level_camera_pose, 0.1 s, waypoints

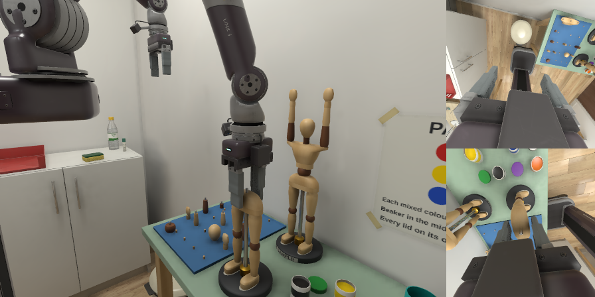R 49 201 461, 0 100 0, -80 1 -60, 45. L -228 -91 910, 0 100 0, 61 0 -79, 94. Base. Camera 400, 0 21 98, 100 0 0
R512550365500600500420501440045 L443477478500600500561500421094 B500500500

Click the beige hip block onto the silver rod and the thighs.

R511545366500600500419500441045 B501501500
